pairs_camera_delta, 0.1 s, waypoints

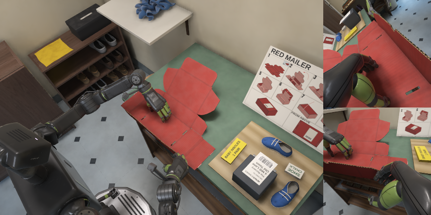R 37 233 1061, -27 7 96, 74 -63 25, 37, tips 15 21 124, 21 73 126, 4 73 125, -12 73 121, -28 76 109. L -17 38 1250, 18 59 79, -67 -51 54, 78, tips 16 1 124, 21 -92 125, 4 -92 125, -12 -94 122, -28 -95 107. Base. Camera 1025, -17 -59 -79

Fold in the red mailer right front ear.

R: position x=+19 y=-23 z=+14 rotation rx=-3.0 ry=+5.0 rz=+2.5 grip=+2 thumb thumb_x=+0 thumb_y=+0 thumb_z=+0 index index_x=+0 index_y=+1 index_z=+0 middle middle_x=+0 middle_y=+0 middle_z=+0 ring ring_x=+0 ring_y=+1 ring_z=+0 little little_x=+0 little_y=+1 little_z=+0 | L: position x=+1 y=+8 z=+14 rotation rx=+0.1 ry=-0.7 rz=+0.6 grip=-2 thumb thumb_x=-2 thumb_y=-3 thumb_z=+1 index index_x=+0 index_y=-1 index_z=+0 middle middle_x=+0 middle_y=-1 middle_z=+1 ring ring_x=+0 ring_y=+0 ring_z=+0 little little_x=+0 little_y=+0 little_z=-1 | base forward=+0 left=+0 turn_left=+0.0
